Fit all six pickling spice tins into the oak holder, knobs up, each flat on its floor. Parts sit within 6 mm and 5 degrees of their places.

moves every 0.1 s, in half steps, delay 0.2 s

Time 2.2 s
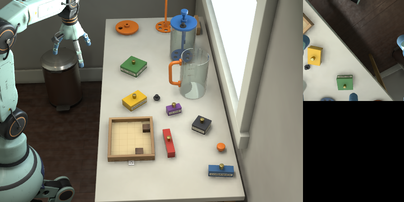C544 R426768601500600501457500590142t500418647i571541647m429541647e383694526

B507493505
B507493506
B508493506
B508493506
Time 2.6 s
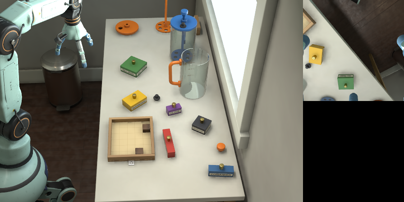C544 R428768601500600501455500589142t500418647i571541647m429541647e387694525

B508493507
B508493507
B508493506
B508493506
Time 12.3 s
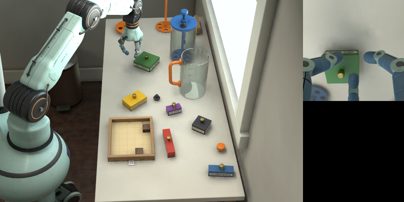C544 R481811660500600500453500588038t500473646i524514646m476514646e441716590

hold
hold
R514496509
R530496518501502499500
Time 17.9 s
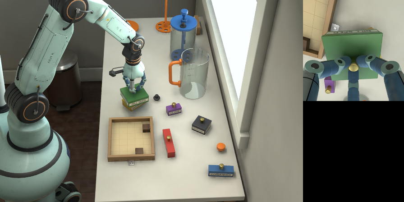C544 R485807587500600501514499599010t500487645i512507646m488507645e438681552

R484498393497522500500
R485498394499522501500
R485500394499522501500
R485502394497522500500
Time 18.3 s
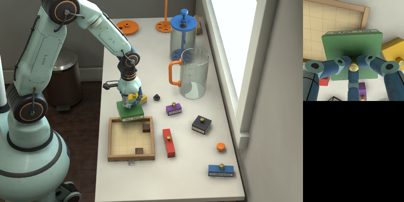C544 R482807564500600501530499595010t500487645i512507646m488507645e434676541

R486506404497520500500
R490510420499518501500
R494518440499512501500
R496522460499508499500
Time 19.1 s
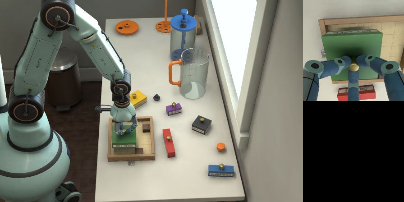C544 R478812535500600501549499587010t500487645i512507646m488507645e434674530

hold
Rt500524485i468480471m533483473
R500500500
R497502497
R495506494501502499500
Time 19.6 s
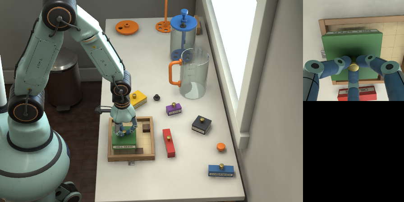C544 R478813535500600500549500587010t500487645i512507646m489507645e435675531

R495506494
R493506493500500497500
R493506493502498496500
R496506493
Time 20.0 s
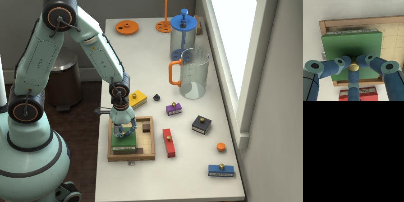C544 R477814534501600501550499587010t500487645i512507646m489507645e436675530

R499506496
R500506500
R499508501
R499508501
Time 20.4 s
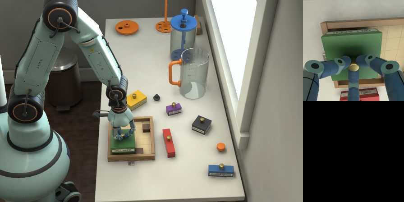C544 R476816532503600502549497587010t500487645i512507646m489507645e437675530

R500510500
R500510500
R499510499
R499510499
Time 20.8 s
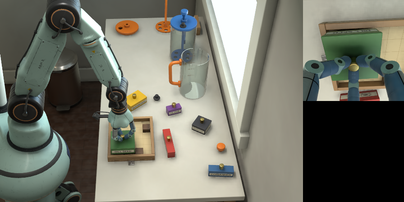C544 R476818533503600502549497587010t500487645i512507646m489507645e439676530

R500510500
R501510501
R500510500
R500510500
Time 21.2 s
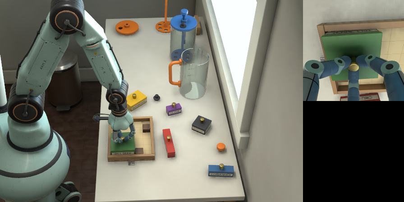C544 R476820532503600502549497587010t500487645i512507646m489507645e441677530

R500506500
hold
hold
hold
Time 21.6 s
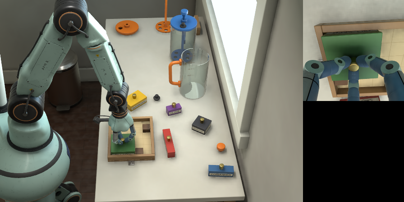C544 R476822533503600502549497587010t500487645i512507646m489507645e443679531

hold
Ri467481471
R500500500
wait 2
Rt500518489i473485479m526486481
Rt500507497i490494495m510495495
R500498500t500499500i501500500m499500500
R500494500t500497500i502501500m498502500
R500480500t500496500i504502500m496502500
R501462504t500487500i511506500m489506500
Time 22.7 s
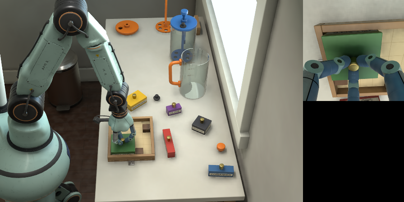C544 R476822533503600502549497587013t500486646i513507646m488507646e443679531

R503454524500504500500t500489501i510506500
R507454553500510500500m493504500
R513468580500514503500i503502500
R516484599500516503500
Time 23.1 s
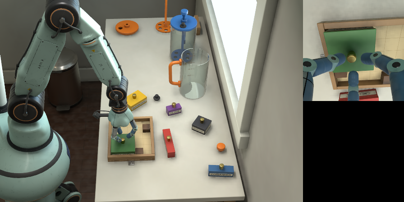C544 R476815535503600502550497586033t500474646i521512646m479512646e436675531

R519496607501518501500
R517500608501518501500
R516502610501518501500
R517502611501518501500
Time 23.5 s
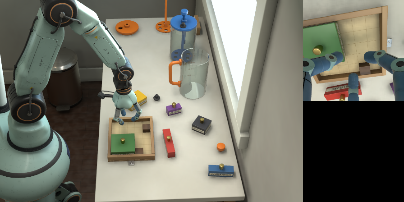C544 R480811554502600501560498580039t500473646i524514646m476513646e434675537

R517502608501518501500
R516502607501518501500
R515502597501518501500
R513500583501514501500
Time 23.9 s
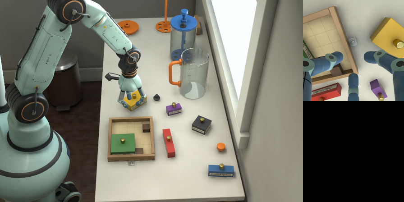C544 R483811578501600500570499571039t500472646i524514646m476513646e438680548

R509500567501510501500
R507500550501508501500
R507502534501506499500
R503502521501504499500
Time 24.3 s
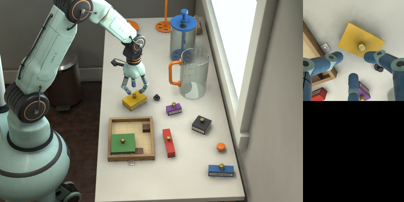C544 R486811596500600500578500563039t500472646i524514646m476513646e441685557

R501500510
hold
hold
hold
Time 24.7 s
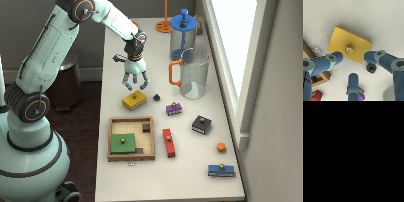C544 R486811602500600500580500560039t500472646i524514646m476513646e442687559

R496514496t500505500i496498500m503498500
R493530493
R490538492t500505500i496498500m503498500
R492540494t500505500i496498500m503498500
R494538497t500505500i496498500m503498500
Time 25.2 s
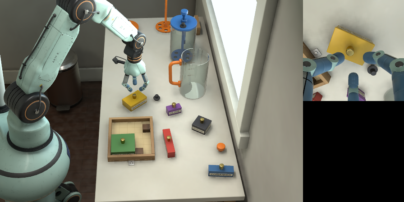C544 R486814601500600500580500560033t500476646i522513646m478512646e443688560

R497534497t500505500i496498500m503498500
R499526499t500505500i496498500m504498500
R500516500t500505500i496498500
R500508500t500505500i496497500m504498500
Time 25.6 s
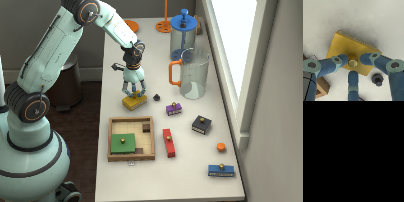C544 R484822600500600500580500560024t500482646i517510646m482510646e446692563

Rt500499500i496497500m504498500
Ri496497500
Rt500507497i493496496m506497497
Rt500519491i480489486m519489487
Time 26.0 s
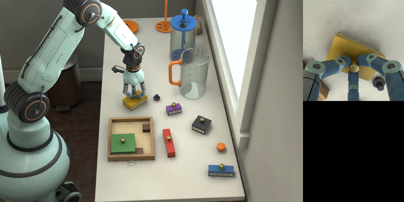C544 R484824600500600500580500560015t500486647i514508647m485509647e447693563

Rt500526485i470484476m529484477
R500496500t500520489i476486482m524486483
R500482500t500519489m524486483
R499466496500498500500t500519488i475485481m525485482
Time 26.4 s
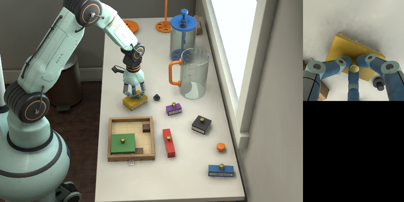C544 R484824600500600500580500560011t500488646i512507646m487508646e447693563

R494452481500490500500t500520488
R489444467500480500500t500522486i473484478m527484479
R485452454500474500500t500524484i470483475m530483476
R483466445499468501500t500526482i468482472m532481473
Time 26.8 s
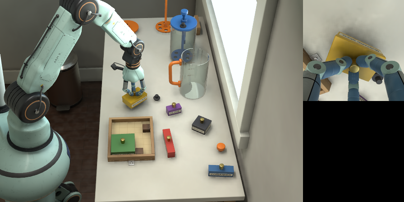C544 R484818598500600500578500563011t500489646i512507646m487508646e444689560

R483478443499466501500
R482486444500466500500
R482492444500468500500t500525483
R482494444499468501500
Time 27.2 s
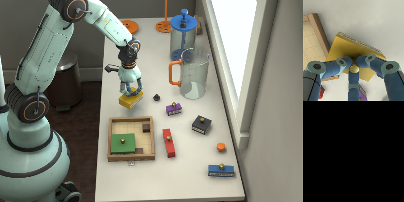C544 R480810587500600500561500579010t500489645i511507646m487508645e438681551

R482496441499466501500
R482498441499466501500
R482498441500466500500
R482500444500468500500
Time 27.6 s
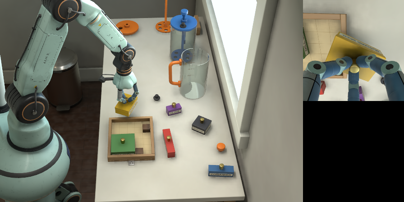C544 R477809575500600500540500592010t500489645i511507646m487508645e434677545

R483502448499470501500
R487504455499474501500
R489504464499480499500i468482473m533482473
R490506474499486499500
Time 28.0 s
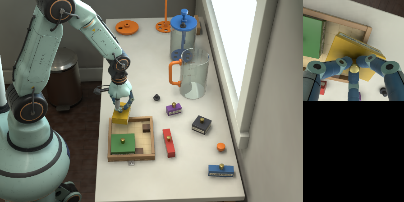C544 R473809563500600501517500599010t500489645i511507646m487508645e431674539

R494508484500490500500
R496508490499494501500
R499506496
hold
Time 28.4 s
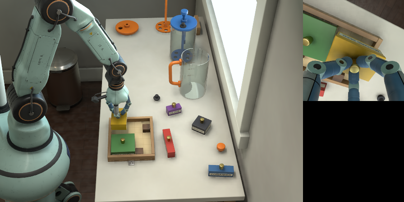C544 R471811557500600500505500600010t500489645i511507646m487508645e430673538

hold
hold
R499500499501498499500
R499504499
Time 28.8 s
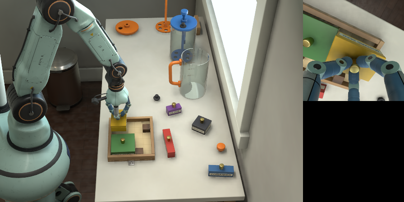C544 R470811556500600500504500600010t500489645i511507646m487508645e431674538

R499506499501498499500
R499506499
R500506500
R500510500
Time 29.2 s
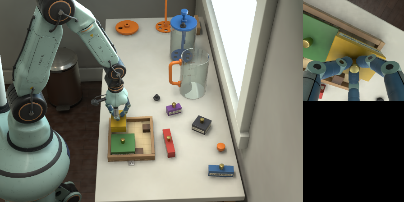C544 R470812556501600501502499600010t500489645i511507646m487508645e431674538

R500510500
R500510500
R500510500
R500512500
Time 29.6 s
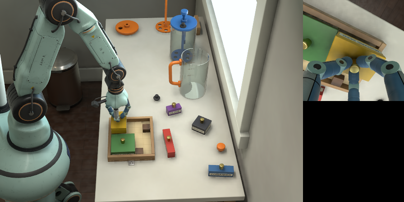C544 R470815556501600501502499600010t500489645i511507646m487508645e433675539

R500510500
R500510500
R499510499
R500512500
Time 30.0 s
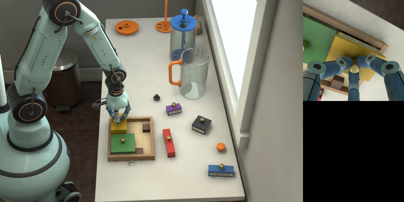C544 R470817556501600501502499600010t500489645i511507646m487508645e435676540

R500510500
R500510500
R500510500
R500512500i468483473m533483472
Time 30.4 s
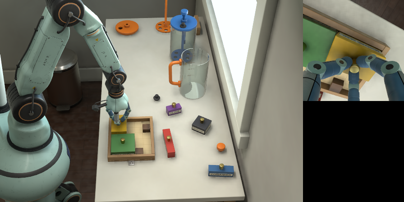C544 R470820556501600501502499600010t500489645i511507646m487508645e438677541

R500510500
R500510500
R500508500
hold
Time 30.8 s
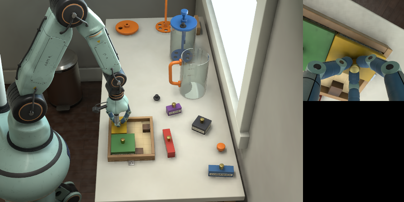C544 R470822556501600501502499600010t500489645i511507646m487509645e440679542

hold
Rt500518489i476487483m525487483
R500498500t500506497i492496496m508496496
Rt500499500i501501500m499501500
R500494500t500497500i503501500m498501500
R500480500t500494500i504502500m496502500
R503466497t500485500i511506500m489506500
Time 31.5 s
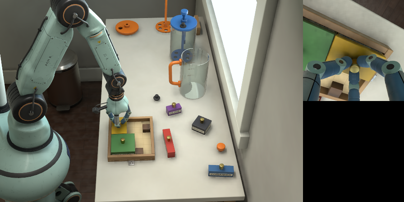C544 R470823556501600501502499600013t500488646i513508646m486509646e441679542

R520456493500502500500t500487501m490505501
R543454485500506500500i507503501m495502501
R571468477500512500500
R589484470500514500500i501500500
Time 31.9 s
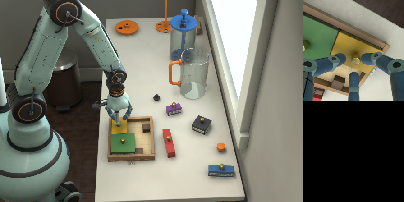C544 R472816555501600501503499600035t500475646i521513646m477514646e436676539

R597494467499514501500
R597498467499516501500
R597502467499516499500
R595502468499514499500
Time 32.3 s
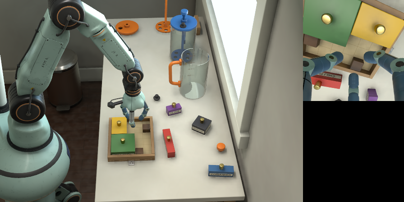C544 R490811549500600501512499599039t500473646i524514647m476514647e441678536

R585500469499512499500
R574500474499512499500
R559502479499510499500
R543502485500506500500
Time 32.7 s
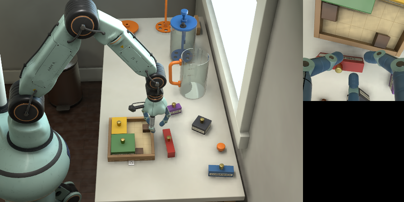C544 R510811542500600500523500597039t500473646i524514646m477514647e452685534

R530500492500504500500
R519500494
hold
R501500499
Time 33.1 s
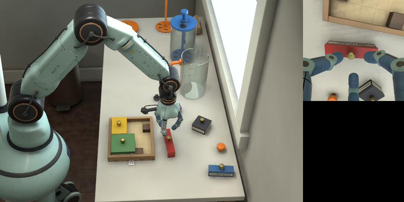C544 R520811538499600500528500596039t500473646i524514646m477514647e458689532

hold
hold
R503522500t500505500i496498500m505497500
R503544500
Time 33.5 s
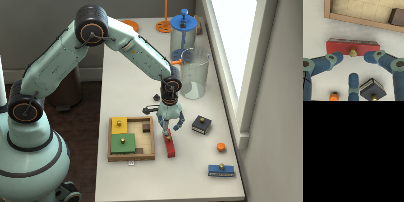C544 R521811538500600500528500596039t500473646i524514646m477514647e458689532

R503550500t500505500i496498500m505497500
R503544500t500505500i496498500m505497500
R500534500t500505500i496498500m505497500
R500524500t500505500i496498500m505497500
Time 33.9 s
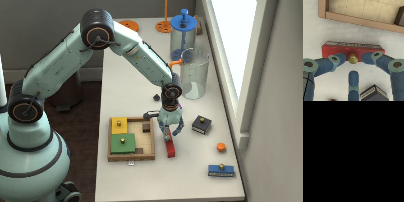C544 R521820538500600500528500596029t500478646i520512646m481511647e462693533

R500512500t500505500i496498500m505497499
Rt500505500i496497500m505497499
Rt500501500i496497500m501499500
Rt500499500i496497500
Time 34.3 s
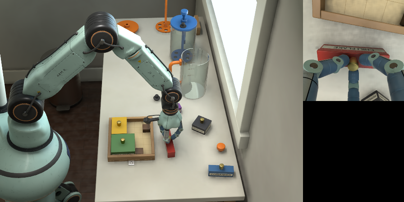C544 R522824538500600500528500596017t500484647i516509647m487508647e465696533

Ri498499500
Rt500512495i487493493m514491492
Rt500521489i477487484m525486483
Rt500522488i475486482m526485481
R500498500i476486482
R500484500
